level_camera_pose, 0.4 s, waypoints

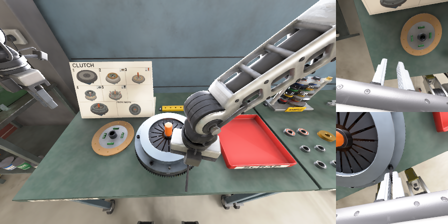R 64 351 139, 0 100 -1, 98 0 -21, 5. L -419 258 299, 1 100 -1, 94 -1 -34, 24. Base. Head 0 45. Camera 490, 0 71 71, 100 0 0
R516588285500600499598500479005 L395564325501600499594499466024 B500500500 E500500

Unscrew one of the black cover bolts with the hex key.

R517588285500600500600500503000
